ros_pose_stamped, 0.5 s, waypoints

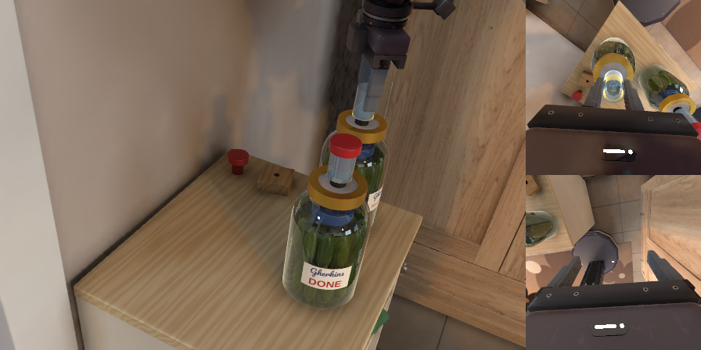R 389 -221 335, 1 -2 -100, 0 -100 2, 110. L 422 78 239, 1 0 -100, -61 79 -1, 32. Base. Camera 194 825 609, 39 -72 -57, -85 -52 8
right_pose: {position: {x: 0.3893, y: -0.2208, z: 0.3354}, orientation: {x: 1.000, y: 0.000, z: 0.007, w: 0.008}}
right_gripper: {position: 0.1100}
left_pose: {position: {x: 0.4223, y: 0.0784, z: 0.2394}, orientation: {x: -0.322, y: 0.947, z: -0.003, w: 0.003}}
left_gripper: {position: 0.0322}
base: {forward: 0.0000, left: 0.0000, turn_left: 0.000}

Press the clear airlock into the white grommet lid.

right_pose: {position: {x: 0.3912, y: -0.2205, z: 0.3349}, orientation: {x: 1.000, y: 0.000, z: 0.005, w: 0.008}}
left_pose: {position: {x: 0.4224, y: 0.0791, z: 0.2205}, orientation: {x: -0.322, y: 0.947, z: 0.000, w: 0.000}}
left_gripper: {position: 0.0001}
base: {forward: 0.0000, left: -0.0001, turn_left: 0.000}
